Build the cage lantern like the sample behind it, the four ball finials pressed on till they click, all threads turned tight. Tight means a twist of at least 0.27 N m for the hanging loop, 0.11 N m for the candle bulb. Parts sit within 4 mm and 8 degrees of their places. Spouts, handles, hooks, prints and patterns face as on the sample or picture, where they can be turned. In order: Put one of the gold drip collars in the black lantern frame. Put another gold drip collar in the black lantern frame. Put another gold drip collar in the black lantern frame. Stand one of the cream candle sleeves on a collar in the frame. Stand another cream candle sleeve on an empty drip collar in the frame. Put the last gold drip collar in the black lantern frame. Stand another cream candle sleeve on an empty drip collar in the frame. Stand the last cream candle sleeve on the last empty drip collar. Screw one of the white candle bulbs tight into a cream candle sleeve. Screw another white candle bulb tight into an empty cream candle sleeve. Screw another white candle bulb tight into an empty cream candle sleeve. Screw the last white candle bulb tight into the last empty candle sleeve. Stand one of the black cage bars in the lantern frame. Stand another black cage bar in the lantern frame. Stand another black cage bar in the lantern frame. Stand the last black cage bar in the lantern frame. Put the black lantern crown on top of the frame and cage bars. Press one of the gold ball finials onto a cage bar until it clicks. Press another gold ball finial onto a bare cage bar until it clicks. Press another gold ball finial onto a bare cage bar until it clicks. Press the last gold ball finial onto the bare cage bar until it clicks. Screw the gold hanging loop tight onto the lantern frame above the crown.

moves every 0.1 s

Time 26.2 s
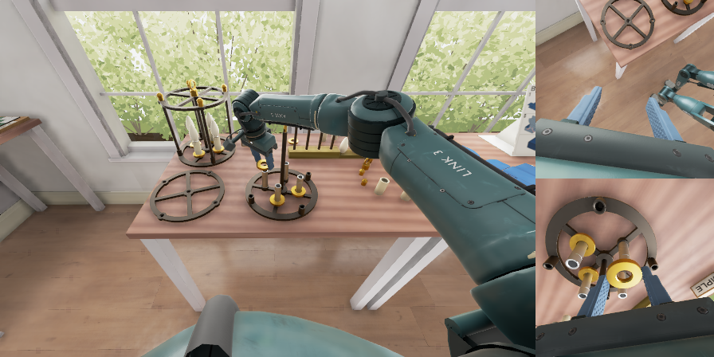C541 R500603379518597518428500570050e544540318 L374547308529591531573500432068e368529223

hold
hold
hold
R502506498499500500500
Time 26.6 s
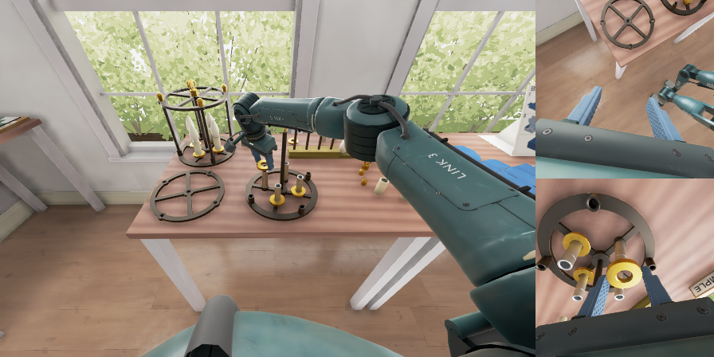C541 R500604381518596520428499570050e544540319 L374547308529591531573500432068e368529223

R502511497
R502514498499500501500
R501513500
R500518500
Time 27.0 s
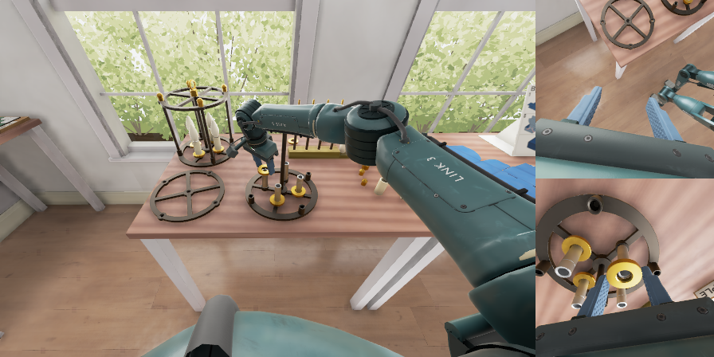C541 R501608380517597518428500570050e545543319 L374547308529591531573500432068e368529223

R500526499
R500530499
R500529499
R500524499
